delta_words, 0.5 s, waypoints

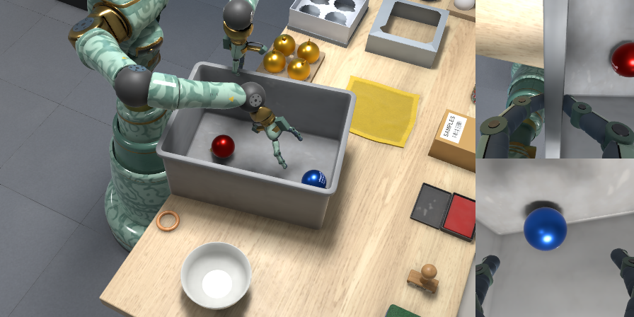R 117 1035 770, 57 77 -29, 46 0 89, 78, tips 0 -45 96, 0 44 97. L -6 958 958, 0 100 0, -32 0 -95, 6, tips 0 8 95, 0 -9 96. Camera 2036, -1 81 59, 100 1 0

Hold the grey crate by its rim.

R right 0 tipaway 0 close 1t500500500i500500500 L left 15 up 1 away 7 ccw 1 close 6t500471476i500537459
